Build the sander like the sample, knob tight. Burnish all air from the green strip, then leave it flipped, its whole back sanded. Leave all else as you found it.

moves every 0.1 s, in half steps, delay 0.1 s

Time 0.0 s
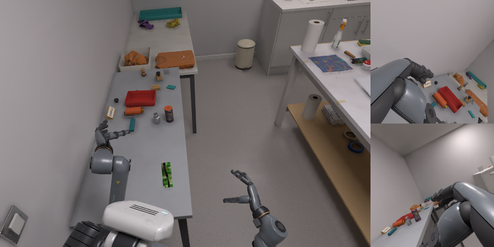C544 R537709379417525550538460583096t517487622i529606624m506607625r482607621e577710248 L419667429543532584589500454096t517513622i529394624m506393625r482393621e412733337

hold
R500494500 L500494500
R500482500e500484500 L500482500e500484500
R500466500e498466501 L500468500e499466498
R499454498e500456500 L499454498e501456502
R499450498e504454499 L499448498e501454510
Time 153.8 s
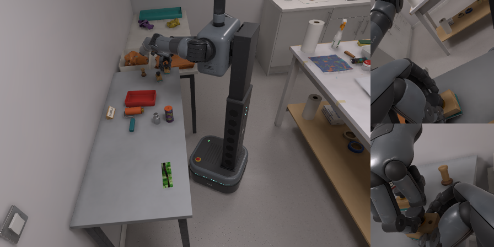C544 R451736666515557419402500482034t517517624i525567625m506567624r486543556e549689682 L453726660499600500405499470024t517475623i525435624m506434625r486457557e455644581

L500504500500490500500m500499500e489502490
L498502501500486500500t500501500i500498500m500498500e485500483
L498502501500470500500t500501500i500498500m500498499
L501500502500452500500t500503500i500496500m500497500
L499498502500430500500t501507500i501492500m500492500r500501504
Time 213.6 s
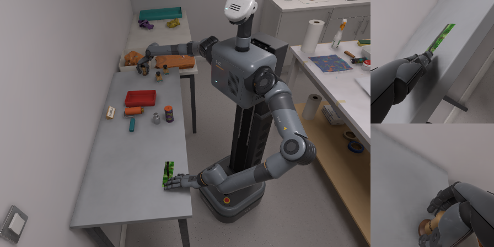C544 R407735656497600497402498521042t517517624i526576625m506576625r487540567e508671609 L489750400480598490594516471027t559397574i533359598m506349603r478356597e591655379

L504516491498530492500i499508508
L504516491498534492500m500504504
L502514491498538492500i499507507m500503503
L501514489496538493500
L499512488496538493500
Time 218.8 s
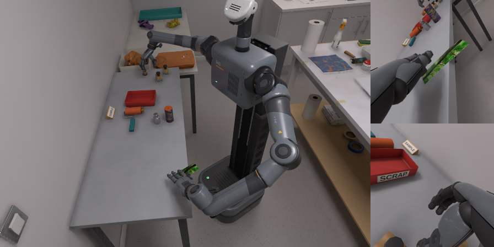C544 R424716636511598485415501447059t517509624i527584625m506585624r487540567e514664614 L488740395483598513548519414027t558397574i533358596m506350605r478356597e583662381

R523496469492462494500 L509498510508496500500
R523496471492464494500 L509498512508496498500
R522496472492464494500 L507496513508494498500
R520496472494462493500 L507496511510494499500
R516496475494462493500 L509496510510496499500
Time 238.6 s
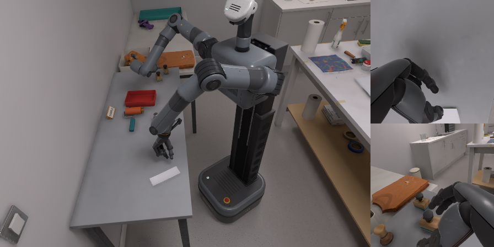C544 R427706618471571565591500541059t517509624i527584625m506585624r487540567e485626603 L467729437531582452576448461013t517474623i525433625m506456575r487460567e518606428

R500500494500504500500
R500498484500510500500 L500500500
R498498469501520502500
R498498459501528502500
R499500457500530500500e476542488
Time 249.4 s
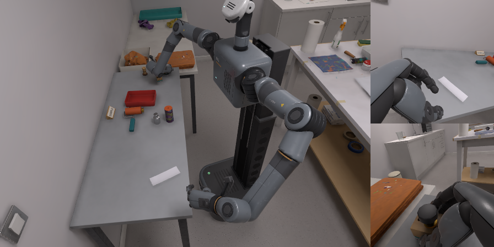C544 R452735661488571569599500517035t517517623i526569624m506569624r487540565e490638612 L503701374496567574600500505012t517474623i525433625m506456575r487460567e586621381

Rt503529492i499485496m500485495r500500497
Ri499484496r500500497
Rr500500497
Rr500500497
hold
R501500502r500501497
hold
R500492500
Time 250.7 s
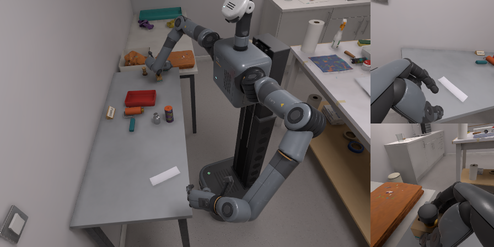C544 R453724658490571570599500514034t516518623i526569625m506569625r487542557e494631614 L503701374496567574600500505012t517474623i525433625m506456575r487460567e586621381

R496454404502534499500
R493460394500536500500
R495460394500538500500
R499462395502538499500 L502500499
R499466393500540500500e471494477
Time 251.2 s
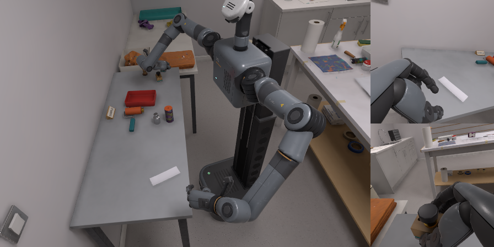C544 R452714634510571570599501485034t516518623i526569625m506569625r486543556e491629612 L502701374496567574600500505012t517474623i525433625m506456575r487460567e586621381

R501472392499540498500 L500500500
R498474391499540498500 L498500501
R498480391500540500500
R498484389500542500500
R500488390499542498500
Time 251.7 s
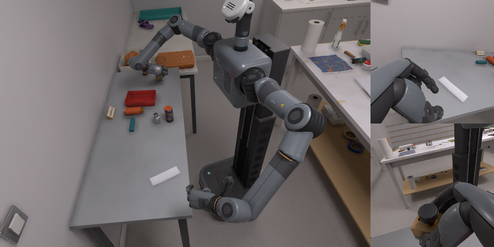C544 R453707605534571562587501451034t516518623i526569625m506569625r486543556e484629606 L502701374496567574600500505012t517474623i525433625m506456575r487460567e586621381

R500492390500540500500e473502474
R500496390500540500500e477498475
R498498389500542500500
R500500390500542500500
R500502390498540501500 L502500499
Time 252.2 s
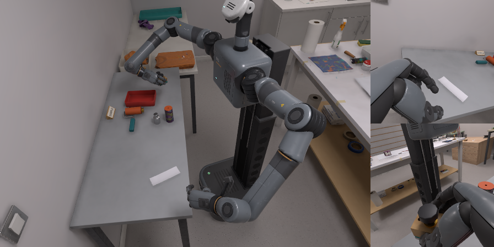C544 R453705575554571546564501423034t516518623i526569625m506569625r486543556e478629600 L503701374496567574600500505012t517474623i525433625m506456575r487460567e586621381

R500502390498540501500
R502500388498540501500e488498485
R502500388500542500500
R502500388500542500500
R502502390498542501500
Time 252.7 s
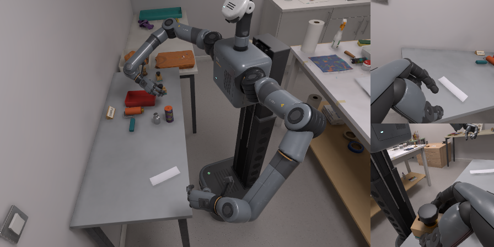C544 R454705545567571524533501405034t516518623i526569625m506569625r486543556e475630596 L503701374496567574600500505012t517474623i525433625m506456575r487460567e586621381

R503502392498540501500
R503502392498542501500e498516501
R502502390498542501500t504529492e502528506
R503500392498542501500e502528506
R503502392500542500500e496526499
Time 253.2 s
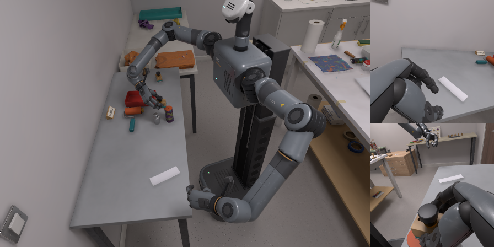C544 R454705515571571498497501400034t517518623i526569625m506569625r486543556e475633596 L503701374496567574600500505012t517474623i525433625m506456575r487460567e586621381

R503506392500542500500e493524496
R504510389498540501500e488518485
R504512389498540501500e482506472
R506516389498542501500e474494463
R506520389498542501500e470488450
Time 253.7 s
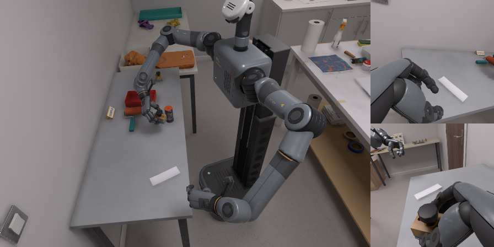C544 R455708486566571474462501408034t517518623i526569625m506569625r486543556e472638592 L503701374496567574600500505012t517474623i525433625m506456575r487460567e586621381

R506524389498542501500e465472429
R509526390498540501500e460440395
R510528390500540500500
R505534393500540500500
R501534401501540502500
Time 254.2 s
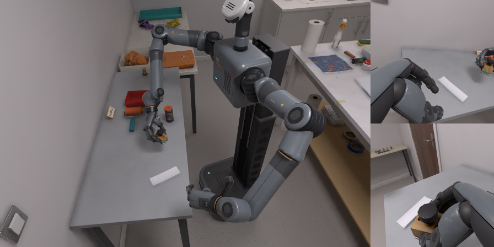C544 R457715453551570450429501430034t517518623i526569625m506569625r486543556e462623558 L503701374496567574600500505012t517474623i525433625m506456575r487460567e586621381

R501534409503538503500 L500500500
R500526428501530504500
R501518450501520502500
R499510473501512502500e518494444
Re511492472 L499498504
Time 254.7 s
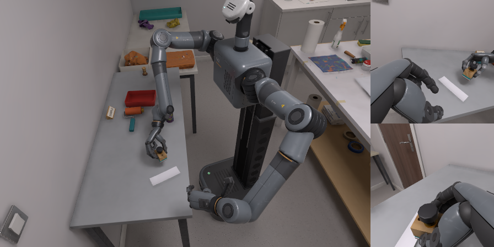C544 R456721436538571440415501447034t517518623i526569625m506569625r486543556e466618531 L503701374496567574600500505012t517474623i525433625m506456575r487460567e586621381

R499500498
hold
L500498500
L502498499
R502500499
R506502492
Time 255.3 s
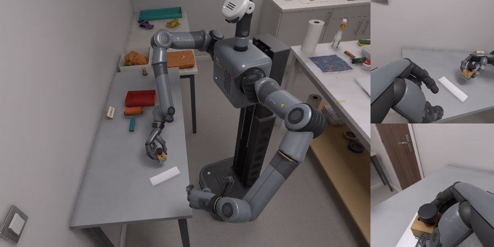C544 R456721435537571440415500448034t517518623i526569625m506569625r486543556e468617527 L503701374496567574600500505012t517474623i525433625m506456575r487460567e586621381

R510506481e512502468
R517514461e529502437
R522522443e546504414
R527530437502502499500e560516398
R526534440e568520404
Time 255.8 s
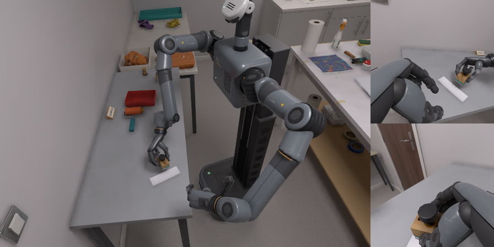C544 R460725425537571440415500448034t517518623i526569625m506569625r486543556e473619515 L503701374496567574600500505012t517474623i525433625m506456575r487460567e586621381

R517536462e547528436
R507532486e521530470
R500528500e498530494 L497500505
R499522502
hold
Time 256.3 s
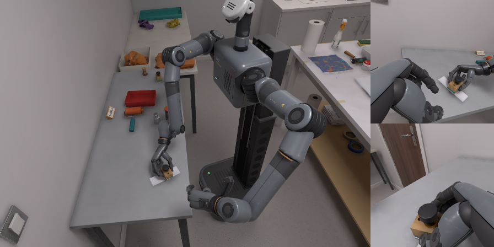C544 R463734418537571440414500449034t517518623i526569625m506569625r486543556e482626501 L503701374496567574600500505012t517474623i525433625m506456575r487460567e586621381

R500502500500500500500
hold
hold
L500498500
R501500502
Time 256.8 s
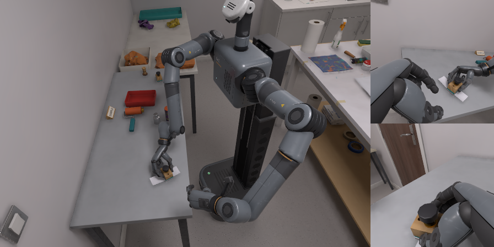C544 R463735418536571440414500449034t517518623i526569625m506569625r486543556e482627502 L503701374496567574600500505012t517474623i525433625m506456575r487460567e586621381

R502504499
R502508499
R502510501
R502512501
hold
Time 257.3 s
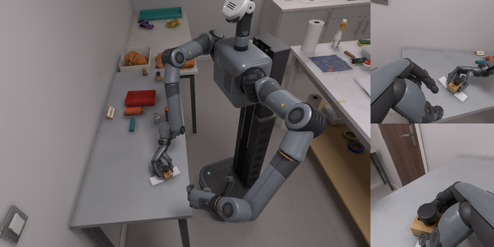C544 R463735418536571439414500449034t518518623i526569625m506568624r486543556e482628502 L503701374496567574600500505012t517474623i525433625m506456575r487460567e586621381

R500510500
R490510494
R477510490
R456510481
R439510473t500530492m500488495
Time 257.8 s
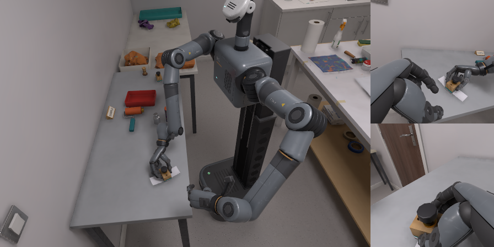C544 R458735416536571439414500448034t519517624i525568624m506567624r486543556e480631503 L503701374496567574600500505012t517474623i525433625m506456575r487460567e586621381

R430508469 L496502499
R430510471
R444510477
R463510487
R489510499500500500500
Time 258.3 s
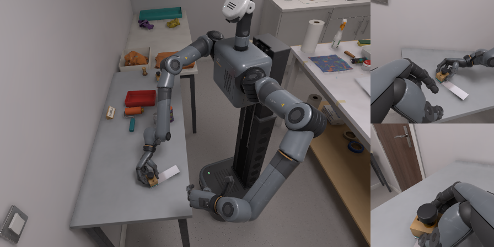C544 R444735409537571440414500448034t518517624i525568624m506567624r486543556e478640506 L503701374496567574600500505012t517474623i525433625m506456575r487460567e586621381

R513510509500498500500
R534510520502496499500
R553510530502494499500
R563510535502494499500
R567510534501494498500 L502500499
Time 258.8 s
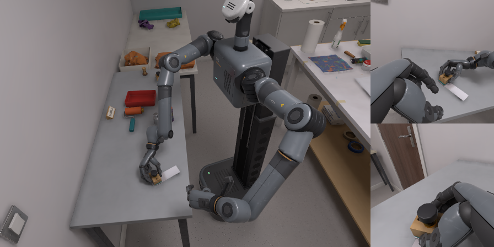C544 R451735413538571440416499446034t517518623i525568625m506568624r486543556e477637507 L503701374496567574600500505012t517474623i525433625m506456575r487460567e586621381

R569512534501494498500
R567510534502492499500
R565510537502492499500
R565512537501492498500
R565512535
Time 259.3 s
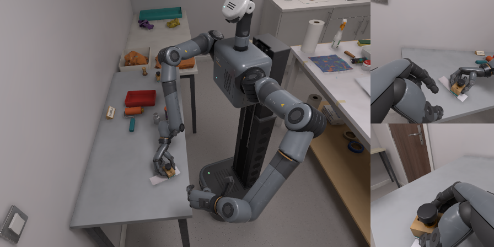C544 R467736422541570442419499442034t517518623i525568625m506568624r486543556e477629507 L503701374496567574600500505012t517474623i525433625m506456575r487460567e586621381

R562510533504494499500
R550510526504494499500
R531510517
R507510504
R485510491
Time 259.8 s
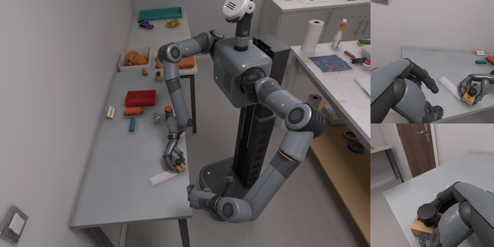C544 R478736427543571444421500439034t517518623i525568625m506568624r486543556e478625507 L503701374496567574600500505012t517474623i525433625m506456575r487460567e586621381

R460510480
R442510470
R445510473 L495502497
R461508483
R480508493
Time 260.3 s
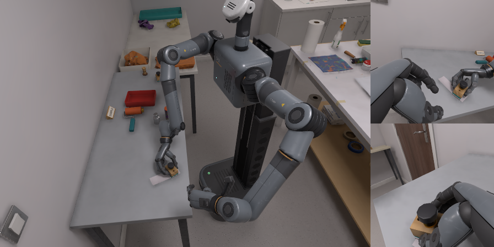C544 R468736422544570444421500439034t517517623i525568624m506568624r486543556e476629509 L503701374496567574600500505012t517474623i525433625m506456575r487460567e586621381

hold
hold
hold
R500492500500500500500e494494510
R499482502e486494518
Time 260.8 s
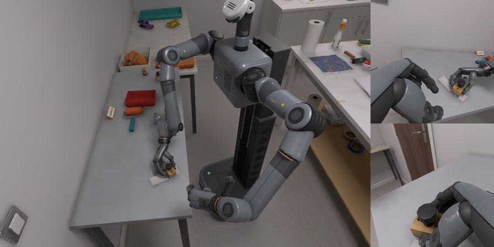C544 R466736421544571444421500439034t517518623i525568624m506568624r486543556e475630509 L503701374496567574600500505012t517474623i525433625m506456575r487460567e586621381

R487470507e486480524
R476464521e482474534
R456476536e473488548
R437496552498498501500e465510565
R427508560e461528574 L499500502
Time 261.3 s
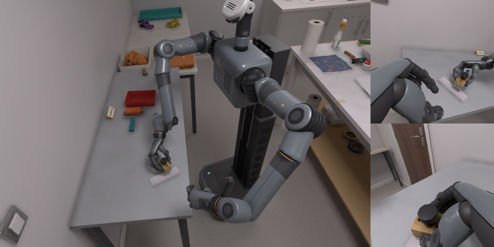C544 R459729427543571444421500439034t516518623i525568624m506568624r486543556e470626517 L503701374496567574600500505012t517474623i525433625m506456575r487460567e586621381

R426510558e465532581
R436516550e474540573
R454520539e482542558
R476522521e492536533
R489520507
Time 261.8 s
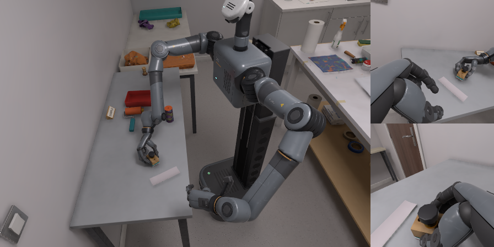C544 R443734440544570444421500438034t515518623i525568624m506568624r486543556e462635536 L502701374496567574600500505012t517474623i525433625m506456575r487460567e586621381

hold
R500504500
hold
hold
R500500500
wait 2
R500500500
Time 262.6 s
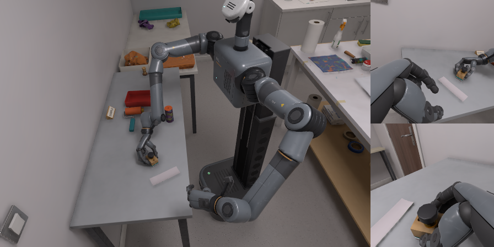C544 R443736440544570444421500438034t516518623i525568625m506568624r486543556e462638538 L503701374496567574600500505012t517474623i525433625m506456575r487460567e586621381

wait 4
Rt503521495i499490497m500491497
Rt501506499i500497499m500497499
Rt500499500i500501500m500501500
Rt500499500i500501500m500501500
Rt500499500i500502500m500502500
Rt500498500i500502500m500502500
Rt500495500i501508500m500508500r500499502
Rt500493500i501510500m500510500r500499505
Rt500497500r500499505
Rt501501500r500499505
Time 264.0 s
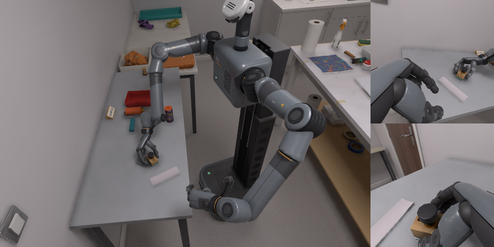C544 R443736440544570444421500438049t516511623i526577625m506577624r487542558e462638538 L503701374496567574600500505012t517474623i525433625m506456575r487460567e586621381

Rr500499505
Rr500499505
hold
hold
R496492507
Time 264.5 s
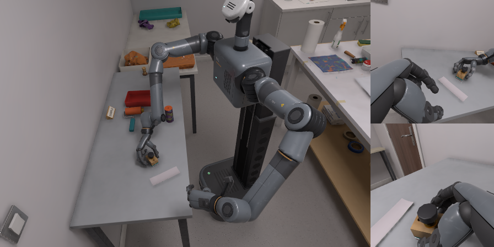C544 R443736440544570444421500438052t517512623i527581625m506581624r487540566e462638538 L503701374496567574600500505012t517474623i525433625m506456575r487460567e586621381

R489480515
R482464525
R479452539
R480444559
R485440578
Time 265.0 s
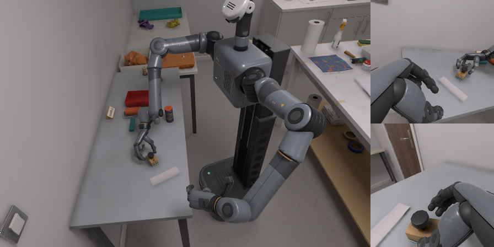C544 R439727447544570444421500438052t517512623i527581625m506581624r487540566e461631549 L503701374496567574600500505012t517474623i525433625m506456575r487460567e586621381

R490438589
R493440591
R495450576
R497460561e532542614
R497466550500500500500e537552602
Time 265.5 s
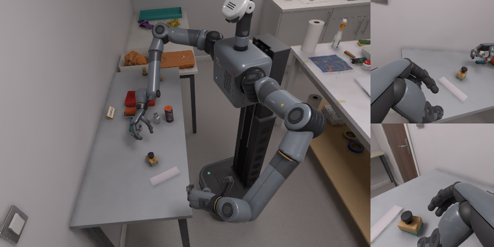C544 R436713467544570444421500438052t517512623i527581625m506581624r487540566e464627574 L503701374496567574600500505012t517474623i525433625m506456575r487460567e586621381

R496474540
R499482527
hold
R501498502
hold
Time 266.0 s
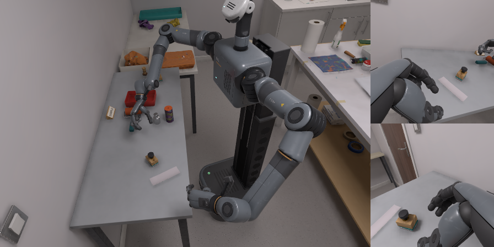C544 R435707477544571444421500438052t517512623i527581625m506581624r487540566e471635590 L503701374496567574600500505012t517474623i525433625m506456575r487460567e586621381

R500500500
hold
hold
hold
hold
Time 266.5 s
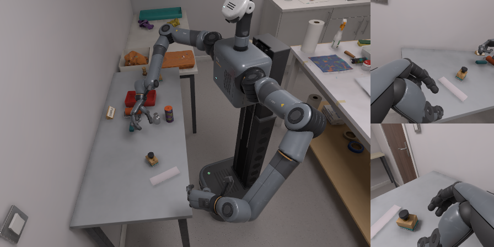C544 R435707477544570444421500438052t517512623i527581625m506581624r487540566e471635590 L503701374496567574600500505012t517474623i525433625m506456575r487460567e586621381

hold
hold
hold
hold
hold
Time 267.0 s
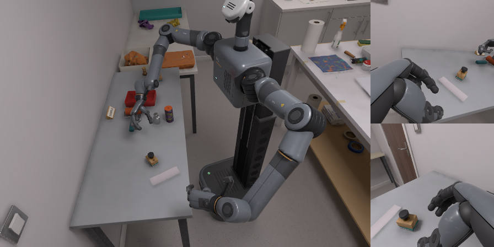C544 R435707477544570444421500438052t517512623i527581625m506581624r487540566e471635590 L503701374496567574600500505012t517474623i525433625m506456575r487460567e586621381

hold
hold
hold
hold
hold
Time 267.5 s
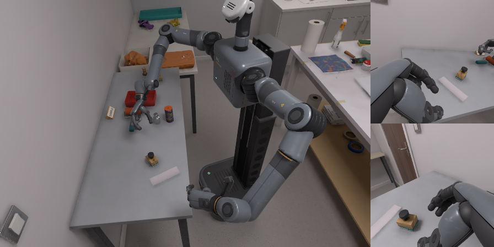C544 R435707477544570444421500438052t517512623i527581625m506581624r487540566e471635590 L503701374496567574600500505012t517474623i525433625m506456575r487460567e586621381

done
